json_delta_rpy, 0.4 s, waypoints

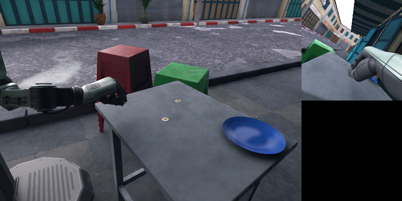R 444 -161 768, 64 9 -76, 76 3 65, 0, tips 20 53 147, 22 68 149, 8 53 79, -13 51 70. Camera 260 -750 1124, 40 77 -50, 89 -45 3

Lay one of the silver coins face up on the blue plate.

{"arm": {"position": {"x": 74.2, "y": -63.7, "z": 0.5}, "rotation": {"roll": 0.2, "pitch": 3.5, "yaw": -9.7}, "thumb": {"thumb_x": 2.0, "thumb_y": 14.5, "thumb_z": -6.0}, "index": {"index_x": 3.0, "index_y": -15.5, "index_z": -6.0}, "middle": {"middle_x": 0.0, "middle_y": 1.2, "middle_z": -2.3}, "ring": {"ring_x": 0.0, "ring_y": 0.5, "ring_z": -1.1}}}
